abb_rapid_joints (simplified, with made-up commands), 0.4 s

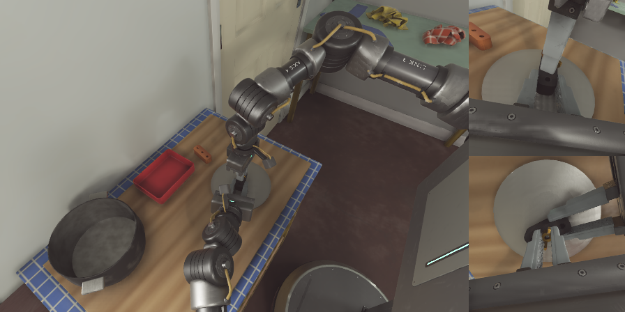R joints 100 2 -110 82 -72 12 166, 545 -41 69, 0 0 -100, -7 100 0, 13. L joints 41 29 -56 101 -34 -8 -130, 537 -17 48, 30 -89 -34, -95 -32 0, 26. Torso joints 679. Base. Camera 339 349 706, 32 -54 -78, -85 -53 2
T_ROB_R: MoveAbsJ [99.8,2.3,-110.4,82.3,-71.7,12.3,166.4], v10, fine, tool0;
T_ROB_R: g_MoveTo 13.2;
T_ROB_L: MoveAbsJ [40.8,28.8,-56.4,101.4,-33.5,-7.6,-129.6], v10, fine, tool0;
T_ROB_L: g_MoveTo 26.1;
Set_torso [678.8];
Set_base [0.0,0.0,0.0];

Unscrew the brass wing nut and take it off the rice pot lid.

T_ROB_R: MoveAbsJ [103.5,1.4,-117.0,84.3,-64.7,15.8,125.2], v80, fine, tool0;
T_ROB_R: g_MoveTo 0.0;
T_ROB_L: MoveAbsJ [40.7,28.7,-56.5,101.1,-33.6,-7.6,-129.6], v10, fine, tool0;
T_ROB_L: g_MoveTo 0.0;
Set_base [0.1,0.0,0.0];
